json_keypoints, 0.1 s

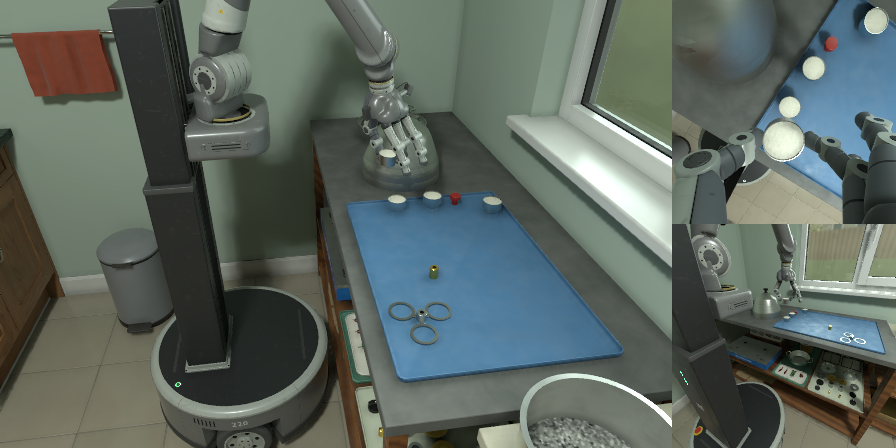R 472 -86 965, 16 9 -98, 51 -86 0, 46, tips 0 -36 176, 30 95 176, 0 33 178, -30 95 176. Base. Camera 178 -1257 1508, 11 84 -54, 99 -14 -2
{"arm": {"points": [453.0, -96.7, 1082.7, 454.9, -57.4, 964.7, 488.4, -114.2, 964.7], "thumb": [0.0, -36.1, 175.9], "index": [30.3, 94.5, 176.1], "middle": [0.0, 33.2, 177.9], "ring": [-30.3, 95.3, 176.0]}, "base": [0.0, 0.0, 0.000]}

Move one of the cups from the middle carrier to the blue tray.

{"arm": {"points": [424.7, -130.7, 1052.8, 428.7, -98.3, 934.5, 456.3, -141.7, 934.7], "thumb": [0.0, -25.4, 172.9], "index": [30.3, 95.0, 175.9], "middle": [0.0, 17.3, 174.0], "ring": [-30.3, 95.2, 176.0]}}
